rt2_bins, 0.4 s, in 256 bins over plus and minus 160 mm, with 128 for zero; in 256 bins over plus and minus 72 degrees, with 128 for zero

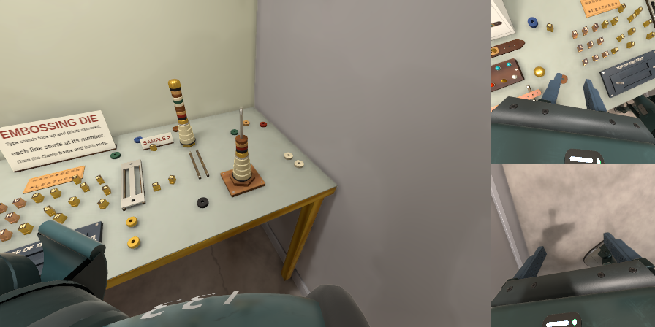R -32 -373 320, -19 -5 -98, -81 58 13, 110. L -35 736 977, 50 11 -86, 22 -98 0, 42. Base. Head 21 42. Camera 107 30 1276, 69 27 -67, 36 -93 0

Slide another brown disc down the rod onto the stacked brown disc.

0 128 128 128 128 128 128 0 95 136 111 128 128 128 157 128 128 128 128 128
